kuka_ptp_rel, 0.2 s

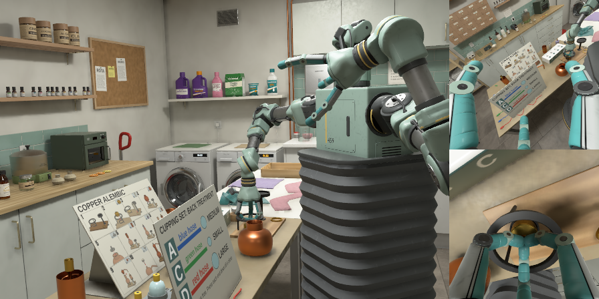R joints 69 88 -116 127 73 -64 -112, 235 -428 51, 0 0 -100, -100 1 0, 1, tips 0 -8 132, 8 4 133, -8 4 133. L joints 54 60 9 120 -95 108 -117, 373 263 570, 40 -82 -40, -86 -48 14, 142, tips 0 82 147, 71 -41 147, -71 -41 147. Torso joints 486. Base. Camera 915 1177 569, -34 -93 -13, -94 35 -4

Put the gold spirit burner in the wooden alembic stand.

R: PTP_REL {A1 0.15, A2 0.09, A3 0.14, A4 0.13, A5 0.31, A6 -0.29, A7 -0.03}
R: GRIP(13.2)
R: SET_thumb({thumb_x 0.0, thumb_y -2.0, thumb_z 2.0})
R: SET_index({index_x 1.9, index_y 1.4, index_z 3.8})
R: SET_middle({middle_x -2.0, middle_y 1.4, middle_z 3.8})
L: PTP_REL {A1 0.00, A2 0.00, A3 -0.03, A4 -0.05, A5 -0.01, A6 0.00, A7 -0.05}
